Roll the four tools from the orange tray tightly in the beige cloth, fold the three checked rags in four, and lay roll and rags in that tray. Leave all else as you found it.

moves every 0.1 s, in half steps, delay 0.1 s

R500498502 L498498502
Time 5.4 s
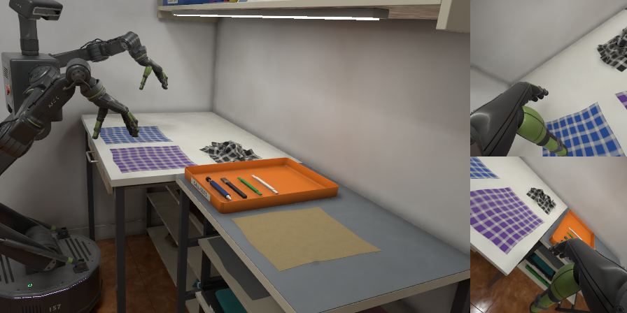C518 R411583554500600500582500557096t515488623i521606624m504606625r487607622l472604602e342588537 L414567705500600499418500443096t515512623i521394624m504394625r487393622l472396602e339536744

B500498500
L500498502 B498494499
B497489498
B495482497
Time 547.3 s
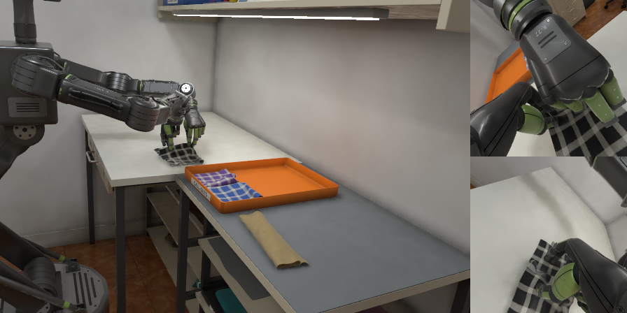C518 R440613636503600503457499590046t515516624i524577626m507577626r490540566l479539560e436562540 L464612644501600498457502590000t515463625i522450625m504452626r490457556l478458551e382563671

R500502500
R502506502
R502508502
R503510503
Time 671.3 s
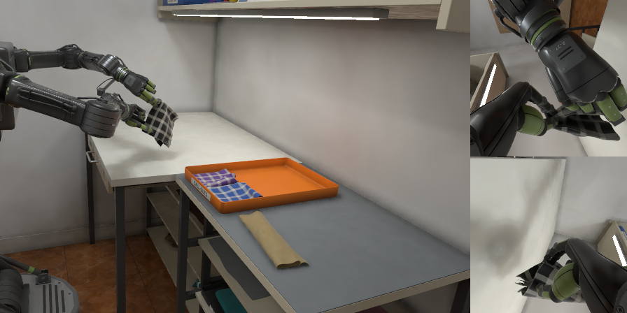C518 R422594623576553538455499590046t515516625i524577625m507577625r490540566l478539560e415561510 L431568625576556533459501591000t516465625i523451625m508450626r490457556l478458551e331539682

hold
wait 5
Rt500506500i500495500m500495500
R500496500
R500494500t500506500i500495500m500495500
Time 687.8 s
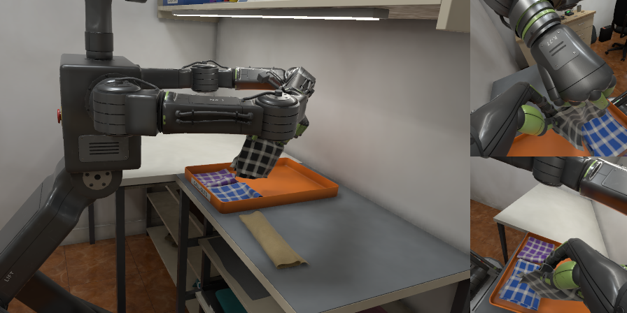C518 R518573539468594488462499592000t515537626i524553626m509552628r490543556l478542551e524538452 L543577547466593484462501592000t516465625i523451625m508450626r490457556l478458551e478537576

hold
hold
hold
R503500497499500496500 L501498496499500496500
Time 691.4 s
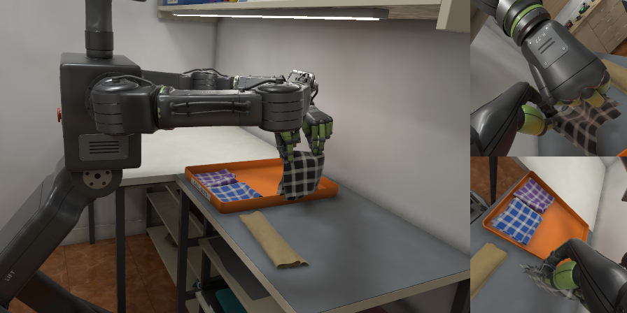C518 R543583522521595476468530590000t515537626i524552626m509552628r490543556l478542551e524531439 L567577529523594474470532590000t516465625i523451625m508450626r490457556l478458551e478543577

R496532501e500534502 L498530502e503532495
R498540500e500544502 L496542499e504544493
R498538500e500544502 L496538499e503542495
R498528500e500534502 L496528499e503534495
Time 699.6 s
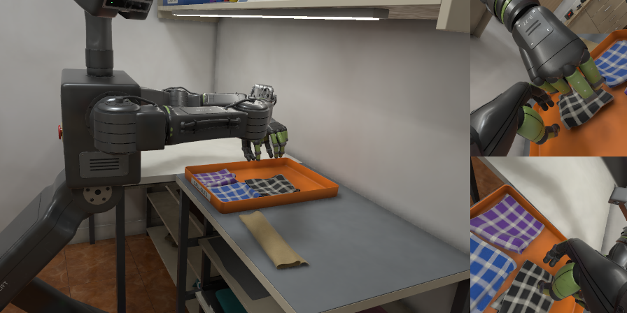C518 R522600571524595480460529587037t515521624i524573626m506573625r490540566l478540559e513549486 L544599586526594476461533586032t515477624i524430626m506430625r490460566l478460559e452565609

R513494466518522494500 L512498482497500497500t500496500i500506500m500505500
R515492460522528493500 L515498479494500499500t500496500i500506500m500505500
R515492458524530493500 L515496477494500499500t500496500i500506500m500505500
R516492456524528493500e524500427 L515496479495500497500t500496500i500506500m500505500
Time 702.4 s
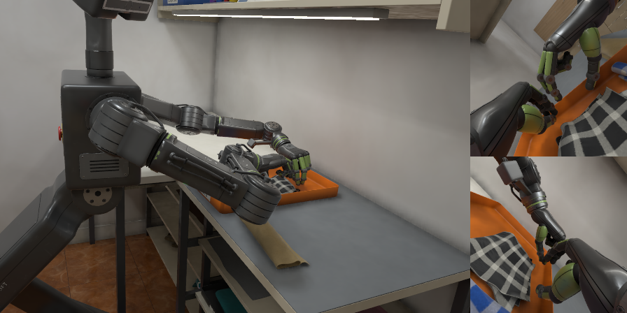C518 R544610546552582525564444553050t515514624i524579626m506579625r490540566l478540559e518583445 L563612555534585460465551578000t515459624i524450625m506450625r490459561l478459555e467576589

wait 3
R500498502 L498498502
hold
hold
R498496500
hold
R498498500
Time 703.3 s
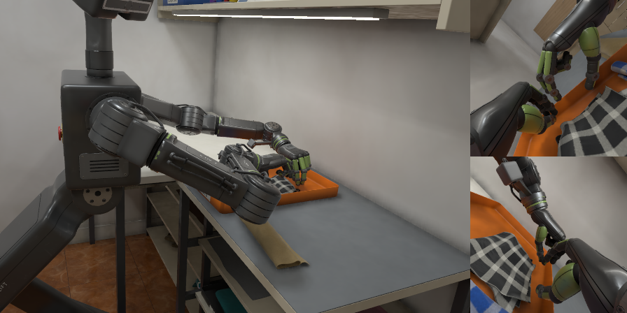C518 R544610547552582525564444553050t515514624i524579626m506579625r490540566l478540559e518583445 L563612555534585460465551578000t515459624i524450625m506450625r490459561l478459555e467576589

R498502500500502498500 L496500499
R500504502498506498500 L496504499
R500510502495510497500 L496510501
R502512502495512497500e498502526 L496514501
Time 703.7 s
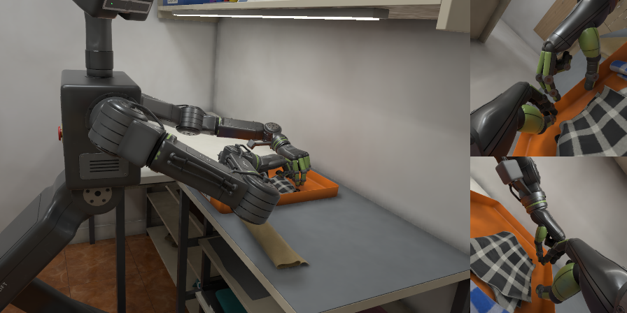C518 R545611547553582522564444552050t515514624i524579626m506579625r490540566l478540559e517583446 L562613556534585460465551578000t515459624i524450625m506450625r490459561l478459555e467576589

R502514502495512497500 L494516501
R502512502497510497500 L496514499
R498512502497506497500 L496512499
R498508500 L497508497t500495498i499506498m500503499
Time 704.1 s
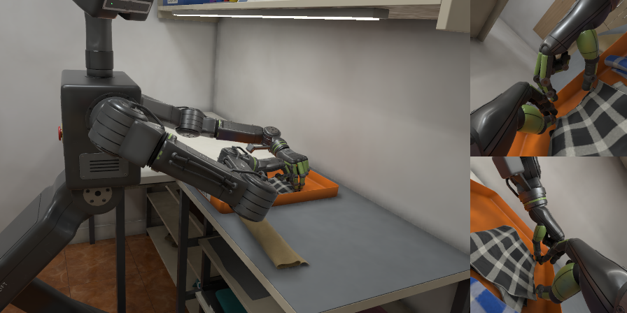C518 R545615548556581515567444548050t515514624i524579626m506579625r490540566l478540559e517585451 L562617556534585460465551578000t515459624i524450625m506450625r490459561l478459555e467578588

R498506500 L498506500t501491497i498508498m499505498r500499499l500500499
L498504500t501489497m499506498r500499498l500500498
R500500500 Li497507498r500499497l500499498
L497498497l500499498
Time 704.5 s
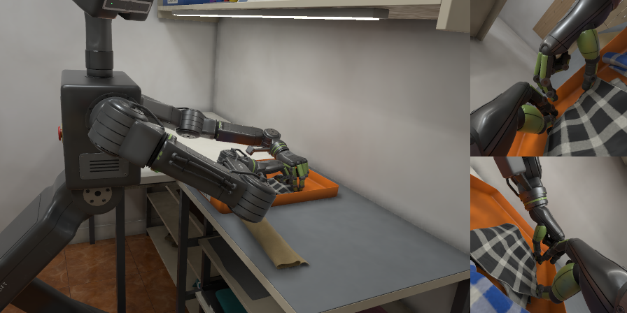C518 R545616548557581514567444549050t515514624i524579626m506579625r490540566l478540559e516586452 L562619556534585460465551578000t515458624i524452625m506451625r490458559l478459553e467579587

R498498498 Lt501489496r500499498l500499498
Lr500499498
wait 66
R498498500
R498500500 L496500499
R498502500 L496502499
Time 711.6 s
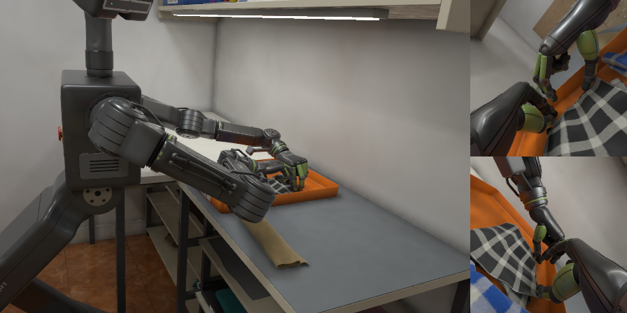C518 R545616548557581514567444549050t515514624i524579626m506579625r490540566l478540559e516586452 L562619556534585460465551578000t514459624i523453625m506452625r490457556l478458551e467579587

R498504500 L496504501
R498504500 L496502501
R498504500 L496504501m500505497
hold
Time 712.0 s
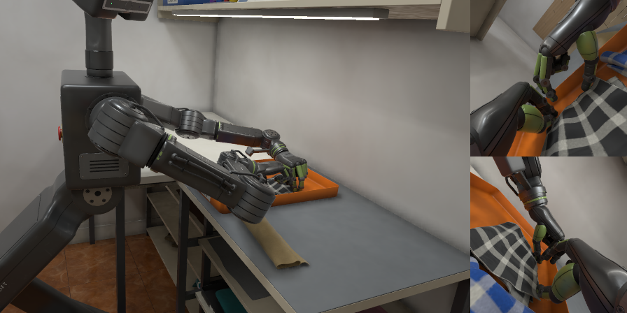C518 R545617548557581514567444549050t515515624i524579626m506579625r490540566l478540559e516586452 L562620556534585460465551578000t514458624i523453625m506451625r490457556l478458551e467579587

R498502500 L496504499
Rt501499500
hold
Rt501498500
hold
Rt502497500
hold
hold
Rt502496501
hold
hold
hold
Rt502496500
hold
Rt502495500
hold
Rt503495500
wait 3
Rt502495501
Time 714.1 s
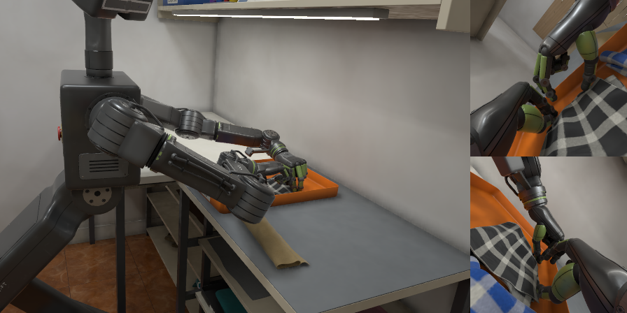C518 R545617548557581514567444549050t515515625i524579626m506579625r490540566l478540559e516586452 L561620556534585460465551578000t514458624i524453625m506451625r490457556l478458551e467579587

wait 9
Rt502494500
hold
hold
hold
hold
hold
hold
hold
Rt501495499
hold
hold
Rt501495500
Rt501495501
hold
hold
hold
hold
hold
hold
hold
Rt501496501
hold
hold
hold
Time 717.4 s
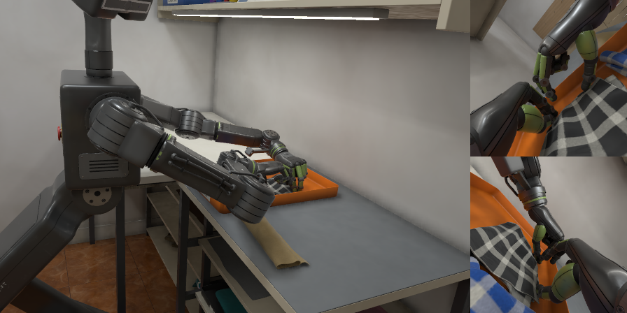C518 R545617548557581514567444549050t515514624i524579626m506579625r490540566l478540559e516586452 L561620556534585460465551578000t514458624i524453625m506451625r490457556l478458551e467579587

R500504498
Rt501495500
hold
hold
hold
hold
hold
hold
hold
Rt501495500
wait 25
Rt500496499
hold
hold
hold
Rt501496501
hold
hold
L498502500
L500502500500498498500
R498504498 L502502500
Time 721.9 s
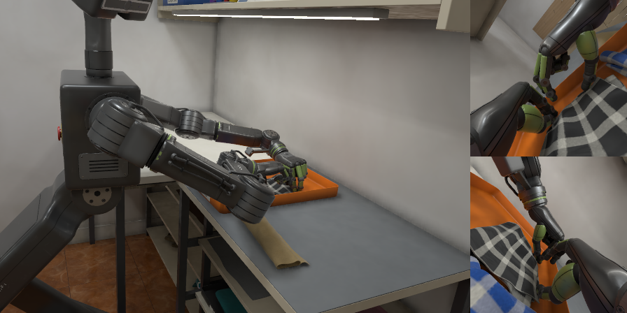C518 R545617548557581514567444549050t515514624i524579626m506579625r490540566l478540559e516586452 L562620556534585460465551578000t514458624i524453625m506451625r490457556l478458551e467579587

L503502503503498497500
Rt501495501 L505500503503496495500e499498504
R498504498 L505502503503496495500
R497504497 L507500504503496495500
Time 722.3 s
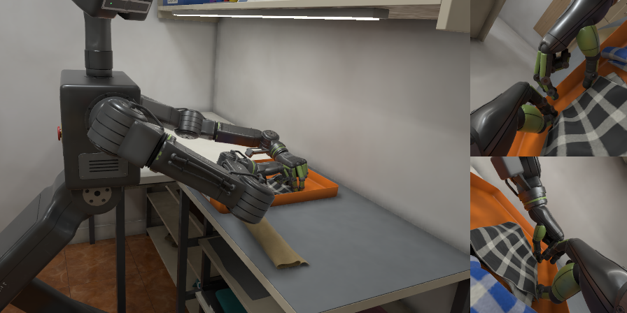C518 R545617548557581514567444549049t515515624i524579626m506579625r490540566l478540559e515586452 L563620557538584462465551578000t515458624i524453625m506451625r490457556l478458551e466579587

L507500504504496493500
R497504497 L505500503504496493500
L503500503501496494500
R497504497t501493500 L504500501501498496500
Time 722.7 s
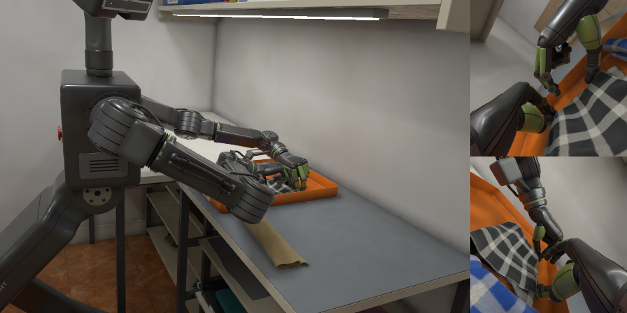C518 R545617548557581514567444549048t515516625i524579626m506579625r490540566l478540559e515587452 L565620558543583465464551578000t514458624i524453625m506451625r490457556l478458551e466580588

Rt501492500 L502498498501498496500m499505498
R497504497 Lt501492497i499504498m499504498
Lt501491497i498505498
Rt501491500 Lt502490497m500505498
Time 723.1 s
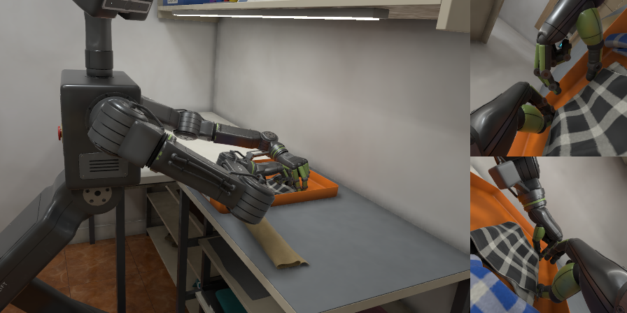C518 R544617548557581514567444549049t515516624i524579626m506579625r490540566l478540559e515587452 L565620558544583465465552578000t514458624i523453624m506451625r490457556l478458551e465581588

hold
Lt502493498i499503499m500503499
Rt501491501 Lt502492497m500504498
R497504497 L498500500t502491497i499505498
Lt502490496m499505497
R497504497t502490500 L498502498t502489496
R495504495499500504500
R493506494499502506500
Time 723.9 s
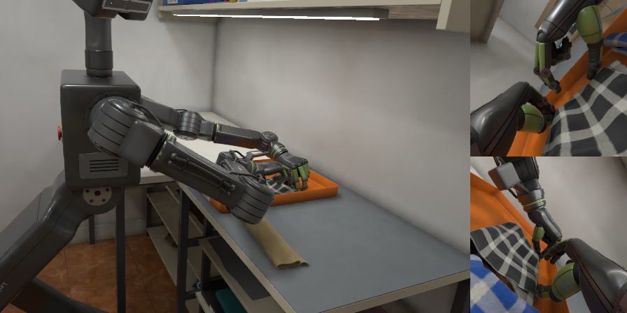C518 R544617547556581514568445549049t515515625i524579626m506579625r490540566l478540559e515587452 L565620558545583465465552578000t515457624i525453625m505451625r490457556l478458551e465581588

R493506494496502507500
R491506494496502507500
R491506494496502507500
R491506494496500507500
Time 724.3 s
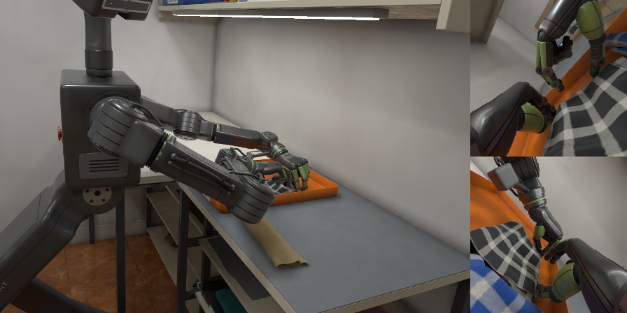C518 R543618546552584512571449549049t515515624i524579626m506579625r490540566l478540559e516586452 L565621558545583465465552578000t515457624i525453625m505451625r490457556l478458551e465581588

R493506494496500507500t502490500
R495506495
hold
hold
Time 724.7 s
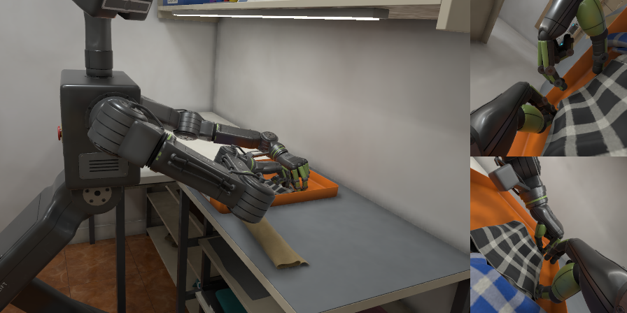C518 R542618546550586510572452550050t515514624i524579626m506579625r490540566l478540559e516586452 L565621558545583465465552578000t515457624i525453625m505451625r490457556l478458551e465581588

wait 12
Rt502491499
hold
hold
Rt501493500
hold
Rt501494501
Rt502495501
hold
hold
hold
Rt502495501
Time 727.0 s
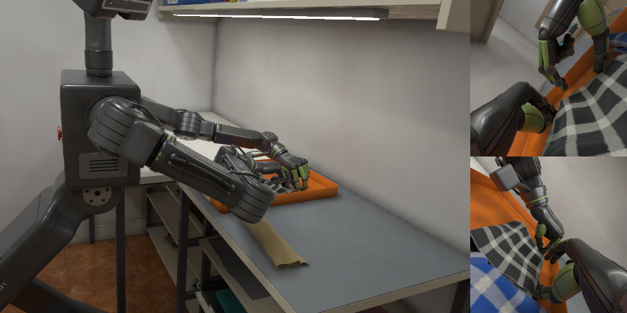C518 R541618546549586510573453550050t515514624i524579626m506579625r490540566l478540559e516586452 L565621558545583465465552578000t515457624i525453625m505451625r490457556l478458551e466581588

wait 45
Rt501495500
hold
hold
hold
hold
Rt502495500
hold
hold
hold
hold
hold
hold
hold
Rt502496501
hold
hold
hold
hold
hold
hold
hold
hold
R498504498500500498500 L498492498500502502500
R498504498503500497500t502495500 L498484498499502504500
R497504497504500493500 L497472497499504506500m500505497
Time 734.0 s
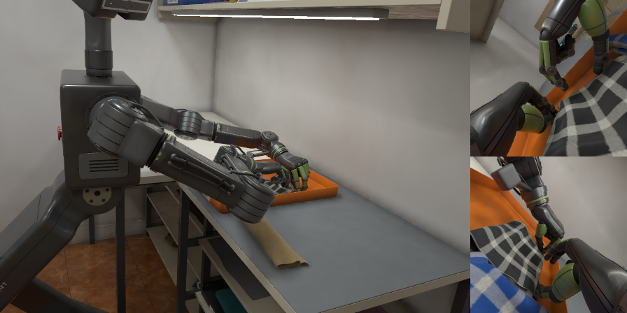C518 R541618546550586510572452550049t515515624i524579626m506579625r490540566l478540559e516586452 L565620558543583465465552578000t515457624i525453625m505451625r490457556l478458551e466580588

R495504497504498491500 L495466495498504508500
R495502497504498491500e501500496 L491472492498506510500
R497502497504498491500 L484484488497506512500
R498502498504500493500 L481492486497508514500t500497499i498499500m500500499
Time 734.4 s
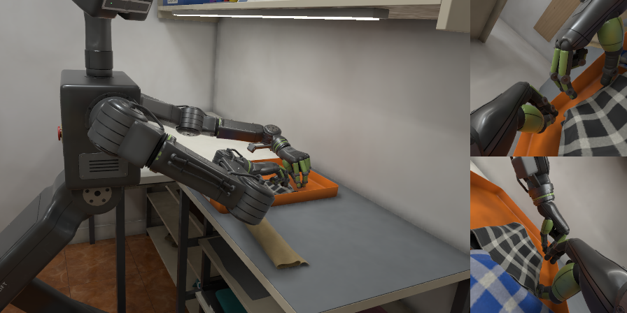C518 R541618546555583513569447549049t515515624i524579626m506579625r490540566l478540559e515587451 L564615557537585462464550579000t515457624i525453625m506452625r490457556l478458551e467577588

R497504497503500495500 L480498488497508514500t500499500i499498500m501499500r500501503l501501502
R498504498501500494500t503495501 L484506488497506512500m500499500r500502505l501502504
R498504498501500496500t503495501 L490510492t501497499i500501500m500501500
L493512494500502502500r500500502
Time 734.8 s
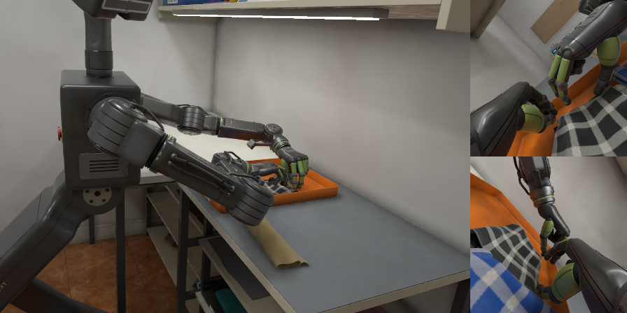C518 R541617546558580515566443548050t515515624i524579626m506579625r490540566l478540559e515587451 L560616554527587459464549579000t515458624i524449626m506449625r490459561l479460555e468576587

R500504498 L497516497i499502499m500502499
L498518498t500495498i498507497m500505498
L498516498t501491497i498508497m500506497r500500499l500499499
L498512500t501489496i498509497m500507497r500500497l500499498
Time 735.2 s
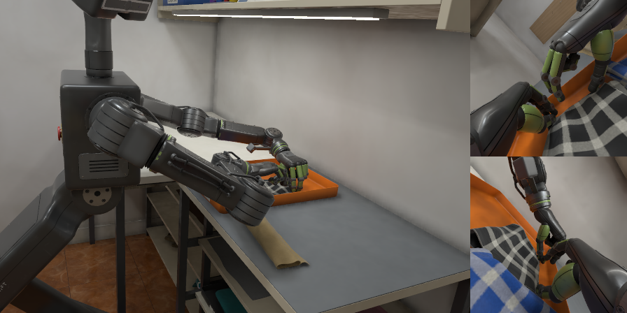C518 R541617546558580515566443548049t515515624i524579626m506579625r490540566l478540559e515587451 L560619554527587459464549580000t515458624i524451625m506450625r490459561l479460555e469577585

L498508500
L496506499i497507497m499506497r500499497l500499498
Ll500499498
Lr499499498l500499498
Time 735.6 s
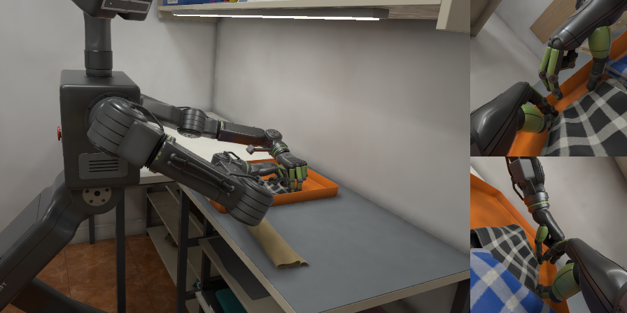C518 R541617546558580515566443548050t515515624i524579626m506579625r490540566l478540559e515587451 L560620554527587458464549579000t515456623i525453625m507450625r490458558l478459553e469577584

hold
hold
Rt503494500 Lr500499499
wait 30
Rt503495501
hold
hold
hold
hold
Rt503494500
hold
hold
hold
hold
hold
hold
Rt502494500
hold
hold
hold
hold
hold
hold
hold
hold
hold
hold
L500506500
L502506500502498498500
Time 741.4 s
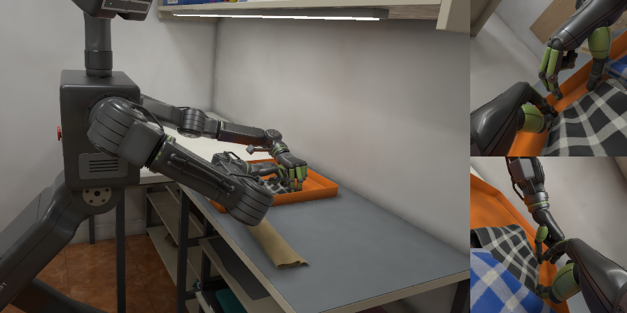C518 R541617546558580515566443548050t515514624i524579626m506579625r490540566l478540559e515587451 L560620554527587458464549579000t515456623i524453624m506450625r490457556l478458551e469577584

L504506501
L505506503503498497500
L507504504503496495500t501491497
L509504506503496495500
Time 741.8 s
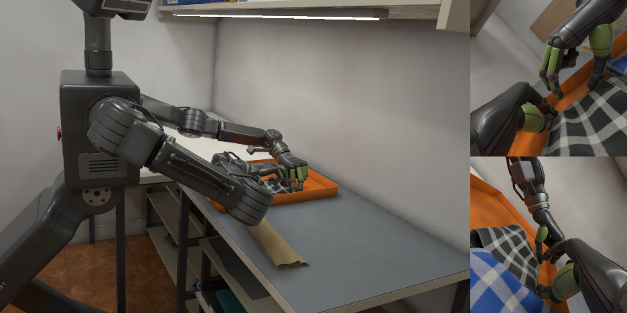C518 R541617546558580515566443548050t515515624i524579626m506579625r490540566l478540559e515587451 L561620554528587459464549580000t515456623i524453625m506450625r490457556l478458551e470577584

L507504508503496495500
L507504506
L507504506503498497500
L507504506503496495500
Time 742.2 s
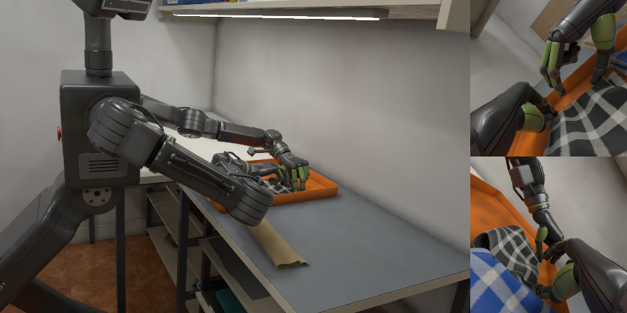C518 R541617546558580515566443548050t515515624i524579626m506579625r490540566l478540559e515587451 L563620555532586461464549579000t515456623i524453625m506450625r490457556l478458551e470577584

L507504506
L503504505503498497500
hold
hold
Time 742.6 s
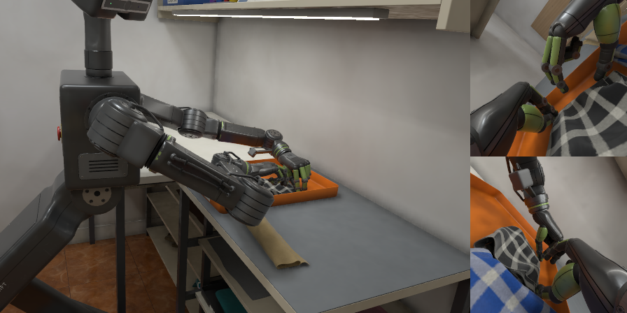C518 R541617546558580515566443548050t515515624i524579626m506579625r490540566l478540559e515587451 L565620556536586463464549580000t515456624i524453625m506450625r490457556l478458551e470578583

R500498498 L500498502
R500492498 L500492502t501499499i500498501m500499499r500501502l501501501
R500480498t501494500 L498480500t500514501i501485502m500490499r500501504l501501503e497488514
R500466498t500496500 L496468499t501519501i500476501m501480500r500504507l501502507
